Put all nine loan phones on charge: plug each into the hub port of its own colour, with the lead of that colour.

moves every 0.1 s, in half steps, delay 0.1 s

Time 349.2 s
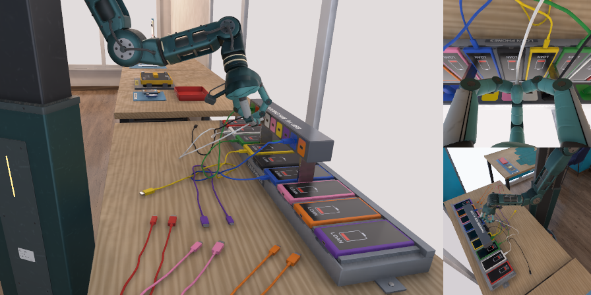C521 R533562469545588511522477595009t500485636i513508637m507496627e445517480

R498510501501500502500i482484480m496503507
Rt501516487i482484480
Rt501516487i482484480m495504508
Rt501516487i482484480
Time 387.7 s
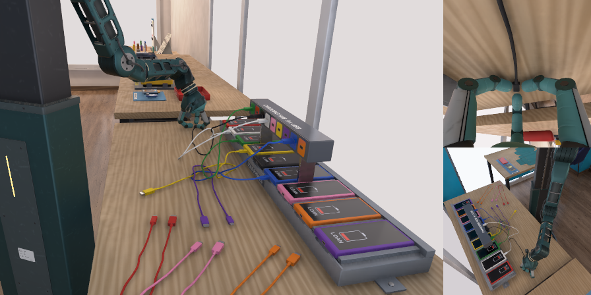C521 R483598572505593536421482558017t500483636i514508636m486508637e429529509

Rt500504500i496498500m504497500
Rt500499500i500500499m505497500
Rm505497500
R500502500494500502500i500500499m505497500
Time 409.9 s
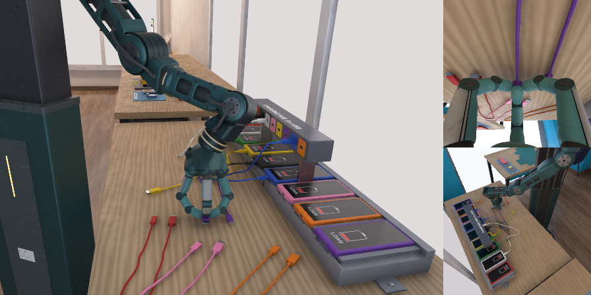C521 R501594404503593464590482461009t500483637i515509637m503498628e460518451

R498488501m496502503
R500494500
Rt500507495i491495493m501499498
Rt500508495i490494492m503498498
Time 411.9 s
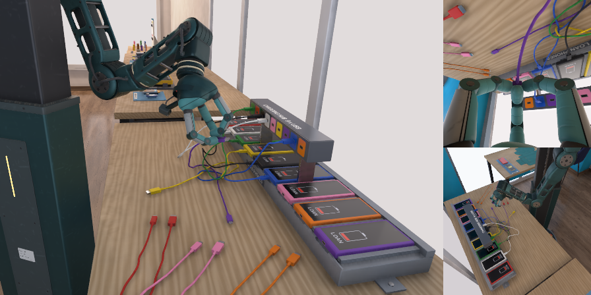C521 R510558433551585489561473574012t500484637i515509637m508496624e439536471

R566472551500460513500t500507495i490494492m492505507
R568474550500462513500
R568476548500464511500
R567478547499466509500m499501501
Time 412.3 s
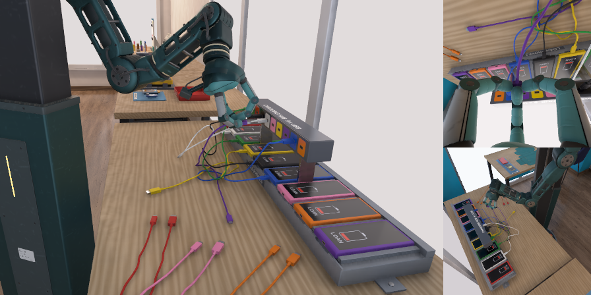C521 R523552444543590503539478589007t500483637i515509637m501500630e452530471

R564486537498474507500
R559494528498484505500
R552500520499492503500
R545502514
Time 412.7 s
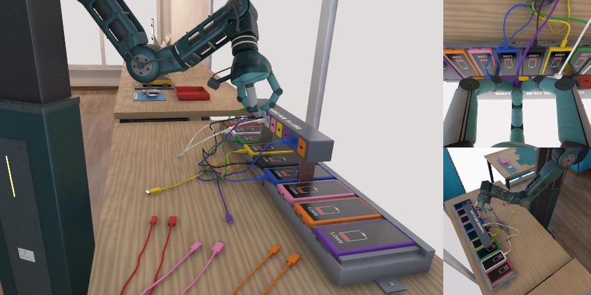C521 R536550452537592509525481595007t500483637i515509637m500500631e462523473

R539504510
R532504508
R519504506
hold
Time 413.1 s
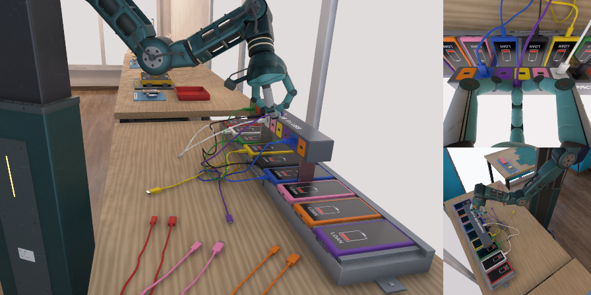C521 R544551454537592509524481595007t500483637i515509637m500500631e466519474

R500500500
hold
hold
R504504501499500503500t500506496i491495493m499500500
R510510503498502505500t500505497i493496495m497502502
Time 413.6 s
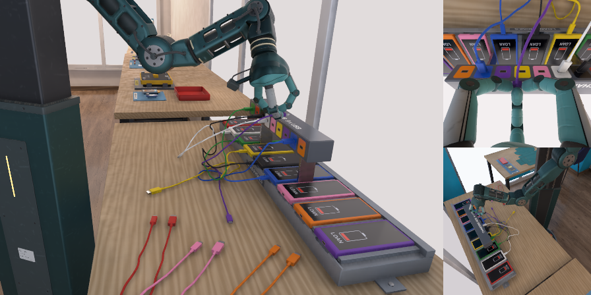C521 R545551454537592509525481595007t500483637i515509637m500500631e467519474

R512512504498502507500t500504498i494497496m496502503
R509510501498500507500t500503498i495498496m496502503
R504508501t500502499i496498497
R502508499
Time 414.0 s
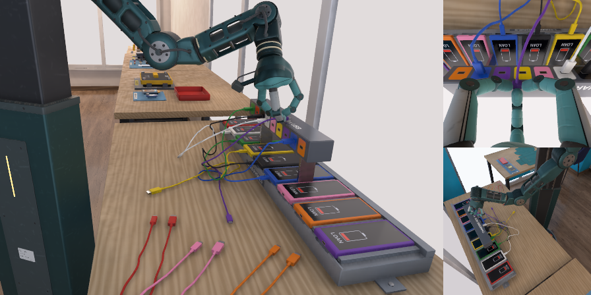C521 R546553454533594507526483595009t500483638i515509636m497502633e469517474

R500508500m499500500
R500508500i496499498
R500512500499500498500i496499498
R500514500i497499499m499501502
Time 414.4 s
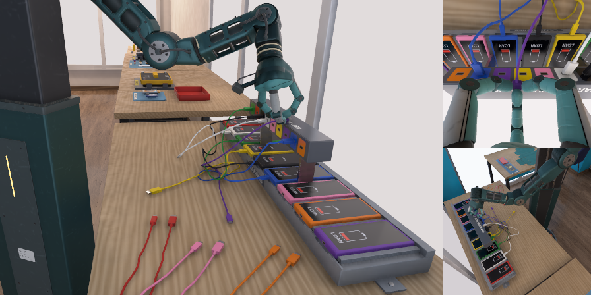C521 R547554454534594507526483595009t500483638i515509636m497502632e469517474

R501516502501500497500i497499499m498501503
R503518501i497499499
R503520501502500499500i497500499
R503520501i497500499m497502505
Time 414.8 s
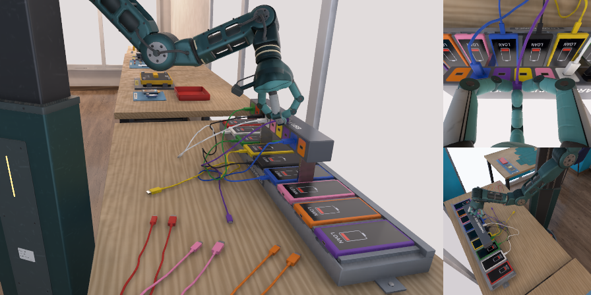C521 R547555454536593508525482595009t500483637i515509636m497502630e468518474

Ri497500499
Ri498500499
Ri498500499
Ri498500499
hold
Ri498500499
Ri497499498
R501520502t500504498i494498497m500500504
Rt500507496i491496494m503498501
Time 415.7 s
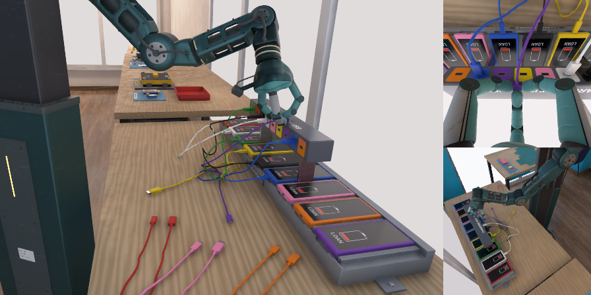C521 R547555454537593507525482595008t500484636i515509636m497502630e468518474

Ri490495493
Rt500507496i489495493
Ri489496493m501500503
R501516502i489496494m499501505
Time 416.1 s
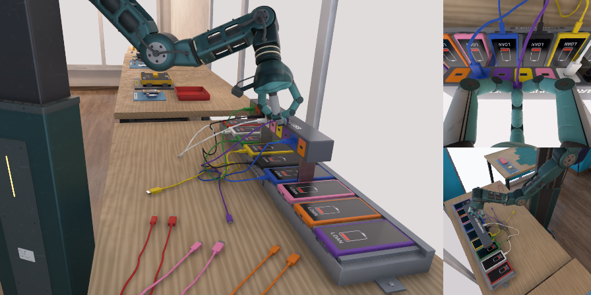C521 R547555454536593508525482595006t500485636i515508636m501500627e468518474

R498510501500500500500i489496494
R498504501i489496494
R498498501502500499500i489495493
R498492501501500497500t500507496i489495492
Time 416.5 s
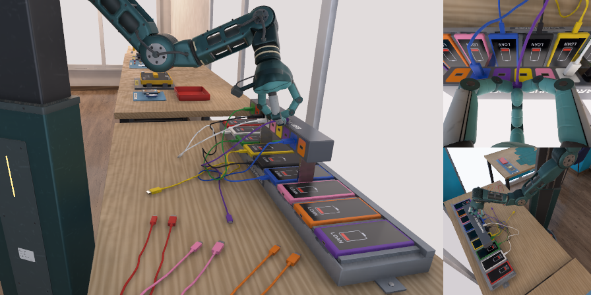C521 R547555454537593508525482595005t500484636i514508637m501500628e468518474

R494486500501500496500t500506496i491496492m497502505
R491484499501500496500t500505497i492497494m495503507
R493490498i492497494
Ri492497494
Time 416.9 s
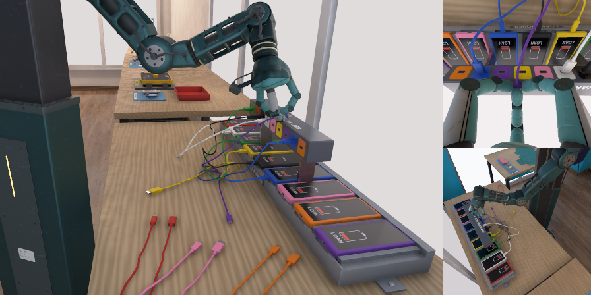C521 R546552454539592508525481595006t500484637i515508637m500500629e466520474

Ri491496493
R500500500i491496492
Rt500507496i490495492m498502505
hold
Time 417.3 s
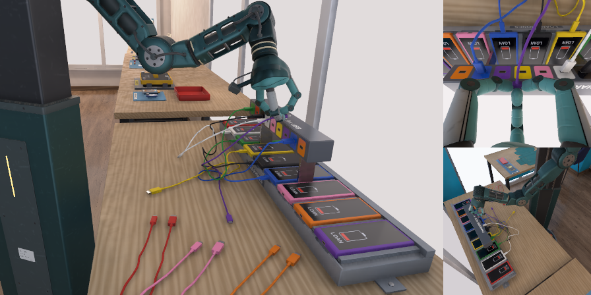C521 R546552454539592509525481595006t500484637i515509637m499500630e466520474

Ri490495492
Ri489495492
Ri489495491
R496502499499500498500t500510493i486493488m501500503
R483502495502500493500t500515489i480490481m507497498
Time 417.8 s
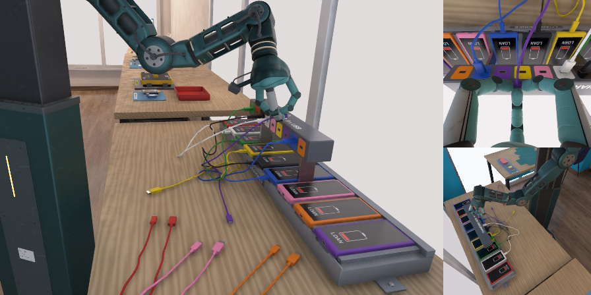C521 R545552454539592508525481595005t500485638i515509637m500500630e466520474

R471504491504498488500t500519485i475487475m511494493
R464508489503498484500i475487475m509495495
R465514491503498484500t500518486i475487475m504498500
R475524494504500486500t500517487i476487478m504497496
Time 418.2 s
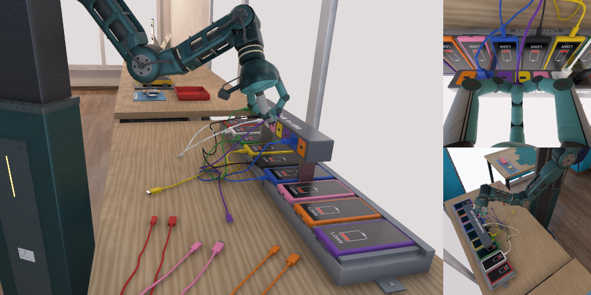C521 R539554452548587511522476595010t500486636i514508635m509495625e456527473

R484532497502500489500t500514491i480489483m500500501
R493538498502500489500i480489483
R497540499504500486500t500512493i482491486m496502504
R500540500504500486500t500512492i482491485
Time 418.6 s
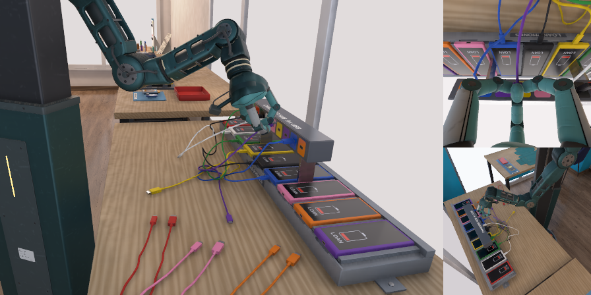C521 R537561452556582513519472594011t500486637i514508636m510495625e448532473

R503538501503500484500t500513491i481491485m498501501
R507536502505500483500t500516489i479489482m502499498
R507536502504500482500t500518487i476488479m505497495
R507532502504500482500t500518486i476487477m505497494
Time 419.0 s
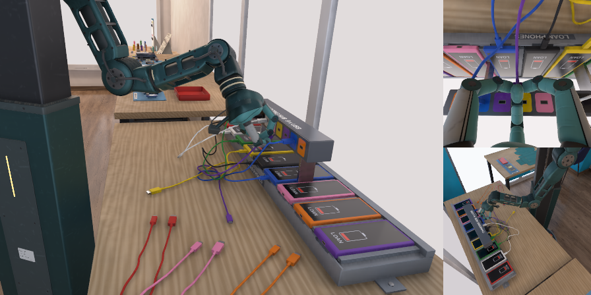C521 R539569452565574515515467593011t500486637i514508636m510494624e441535474

R505528502504500486500t500516489i478489481m501500500
R504514501t500513491i483490489m495503506
R500504500501500497500
R500500500m496502504
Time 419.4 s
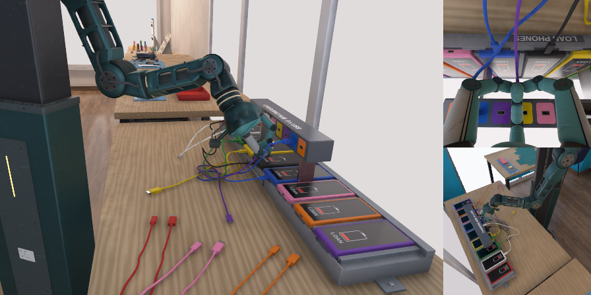C521 R540572452570570517513465593010t500486637i514508637m509495626e438536474

Rt500514491m499500501
R503502501497504499500
R509504501492512496500
R514508504489516493500
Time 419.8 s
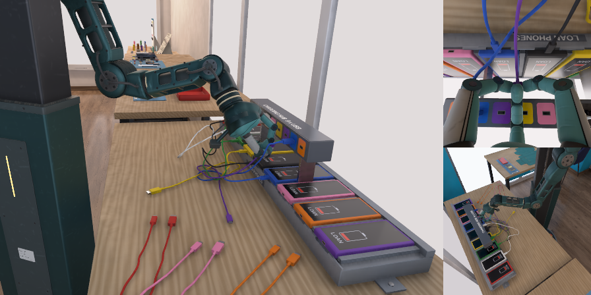C521 R541573452571569513516466593010t500487637i514508637m509495626e438536475

R516506503
R514502504
R511494500
R504492501
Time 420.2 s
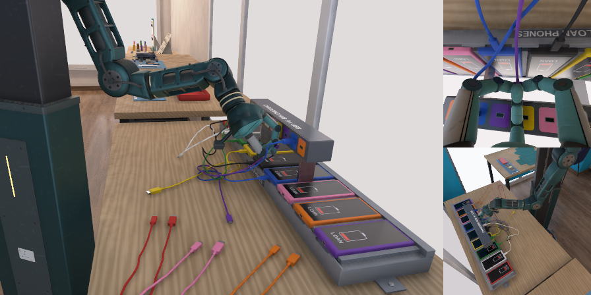C521 R543573453573568507520469593010t500487637i514508637m509495626e440536476

R500490500t500514490i481489486m501500500
R498488501t500517488i478487482m503498497
R500488500t500518486i476486480m504497495
R503488501t500515490i481489485m500500499
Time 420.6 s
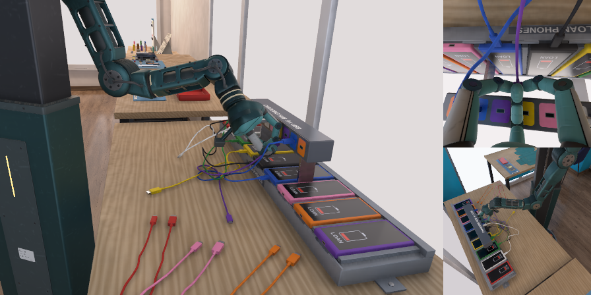C521 R543571453573568507520469593012t500487637i515508637m511494624e440536476

R503488501t500515489i479488484m499500501
R498488501t500518486i476486480m501500500
R490494497t500521483i473485475m505497496
R482498496t500523481i471483471m507496493
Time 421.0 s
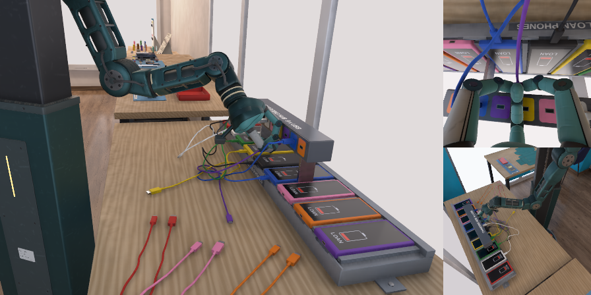C521 R543570453573568507519469593013t500487638i515509638m512493623e440536476

R475492494499502504500t500524478i469482467m507496492
R475482494498502511500t500525477i467481465m506497494
R485474493496502525500t500522480i469482468m501499500
R495470493495502534500t500519485i472484475m496502507
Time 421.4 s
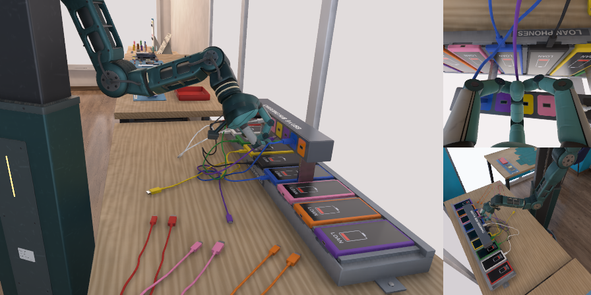C521 R538567451567574505523472593017t500489637i515509638m519489616e441535476

R502468493496502537500t500516488i475486480m492505511
R502472489497502533500t500513490i479488484m490506510
R506480475495502523500t500513491i479488485m493504506
R508494468496500514500t500514490i479488484m497502502
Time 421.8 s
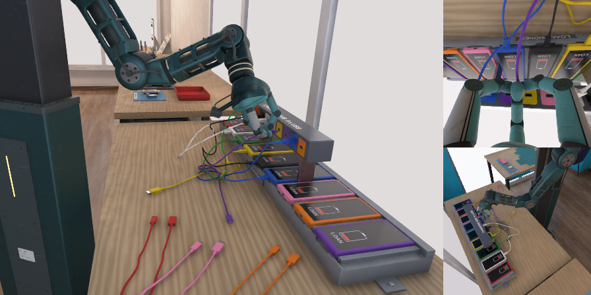C521 R538561448550587502530481594012t500489638i516509639m511493625e453529474

R510504473499500509500t500516487i476486480m502499498
R509508484498500507500t500518485i473485476m504497495
R506508492t500519484i473484475m505497494
Rt500517486i475486478m500500499
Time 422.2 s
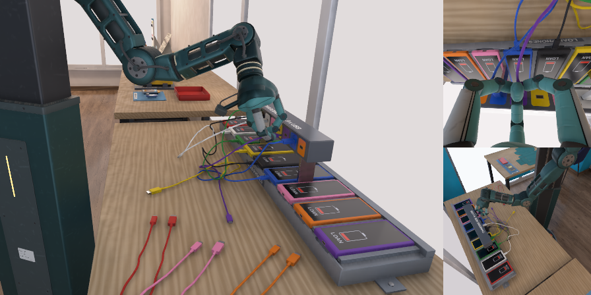C521 R540563444545589501530484594014t500489637i516509639m514492621e457526472

Rt500513490i479488484m495503506
Rm494504508
Rm495503505
Ri478488483m499501501
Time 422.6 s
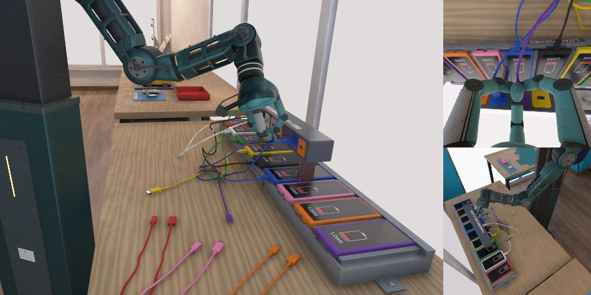C521 R540563444545589501531484594012t500489638i516509639m511494625e457526472

Rt500516487i475486479m502499498
R501500502503500501500t500519484i472484474m505497495
R502498499511500500500t500518485i473484475m504498496
R504498499518502502500t500515488i477487481m499501502
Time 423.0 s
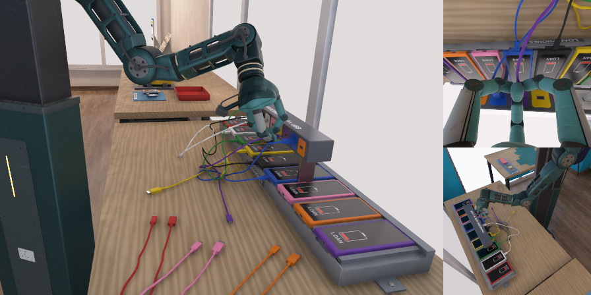C521 R540563444545589504531481593014t500489637i516509639m514492621e458526471

R503498497520502504500t500513490i479488484m494503506
R504498499518500502500m495503506
R504498501m497502503
R507500502t500515489i477487481m501500500
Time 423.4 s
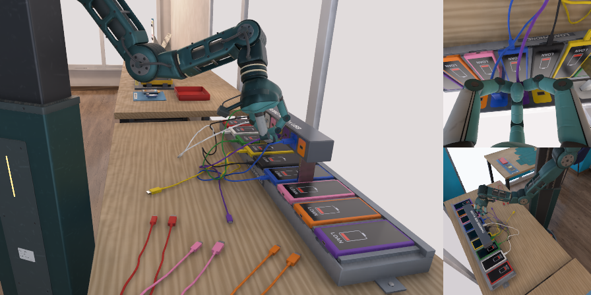C521 R541562444543589514532471590012t500489637i516509639m511494625e460524468

R507500502500500500500t500517486i474485477m503498497
R507500502t500519485i472484475m504497496
hold
R503500501t500515488i477486481m498501502
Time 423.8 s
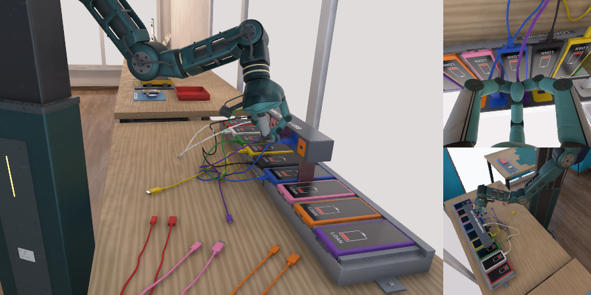C521 R542562445543589514532471590014t500489637i516509639m514492622e461523468

R503500501t500513490i479488484m495503506
hold
R503500501m497502503
R504500501t500515488i477487481m499500500
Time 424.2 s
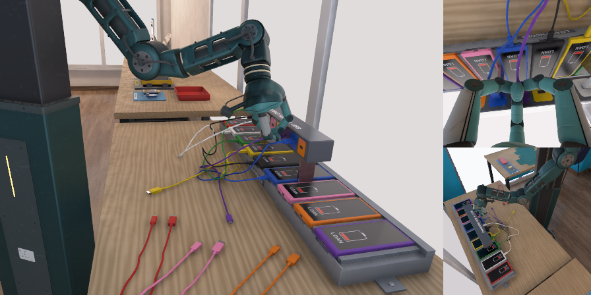C521 R543563445543589514532471590012t500489638i516509639m511493625e461523468

Rt500517486i474485477m502499497
R507498502t500519484i471483474m505497495
Rt500521481i469482469m507496492
R507500502t500523479i467481466m507496492
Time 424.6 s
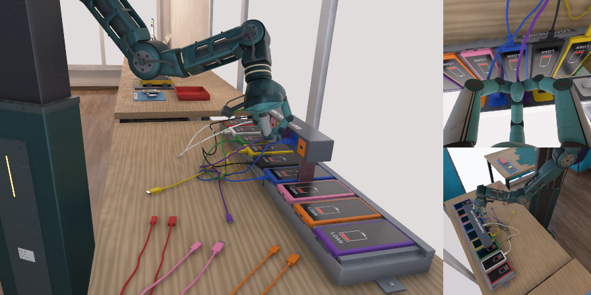C521 R543563445543589514532471590014t500489637i516509639m515491621e462522468

Rt500524477i466481463m505497494
Rt500524478m502499499
R505498502m500500502
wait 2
R508496504501500497500m500500499
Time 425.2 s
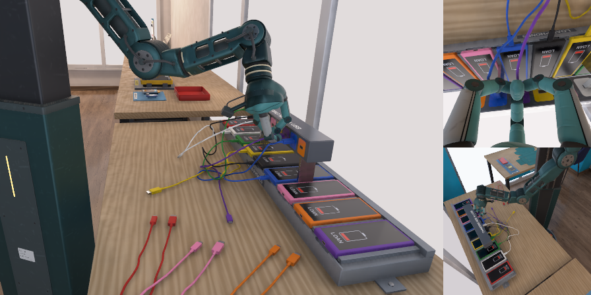C521 R543563445543589514532471590017t500489637i516509639m519489618e462522468

R510496505
R512494504501500496500
R517494505
R517494507500500494500
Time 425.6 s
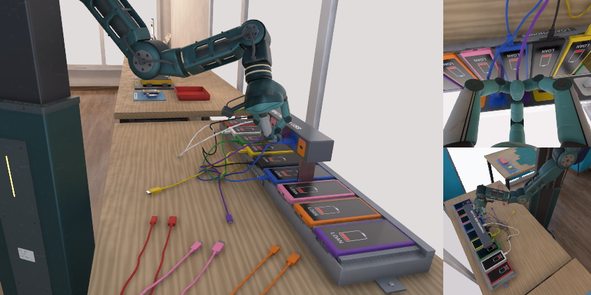C521 R543562445544589514532470590017t500489637i515509639m519489616e462522468

R519492506
R519494506
R521494505
hold
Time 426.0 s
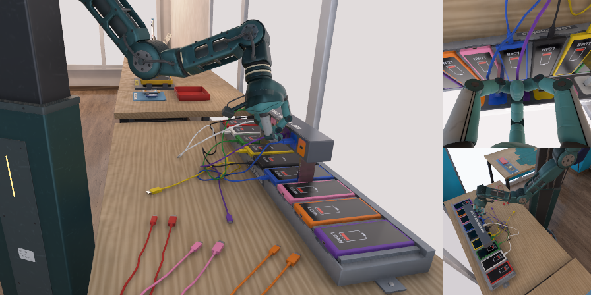C521 R544562445545588514532470590017t500489637i515509639m519489616e462522468

hold
R521494505501498496500
R522494507
R522492507
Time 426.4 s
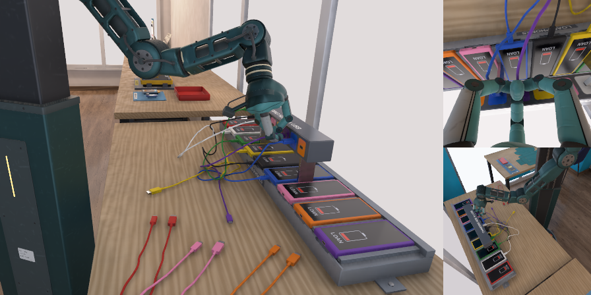C521 R545562445545588514532469590017t500489637i515509639m519489616e462522468

R522492507
hold
hold
R517494505500498494500i467481465m500500502
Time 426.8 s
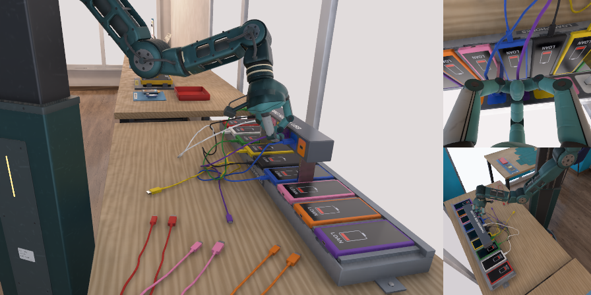C521 R545562445545588514532469590017t500489637i515509639m519489616e463522468

R512494504499498492500t500518484i472484474m493504508
R510494503499500490500t500506493i485492489m479512516
R508494504496500489500t500496498i497498497m471517517
R503494503493500486500t500496498i498499497m470517514
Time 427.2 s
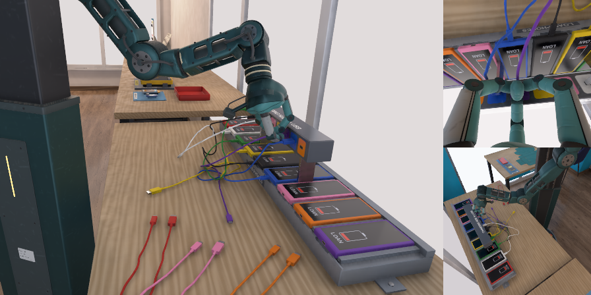C521 R545562445549586513531469590012t500487638i515509639m511493624e460524469

R501494502491498486500t500496499m469518515
Rt500498499m469518515
Ri497498497m471517513
R511506502499500503500t500501500i497498497m478513509
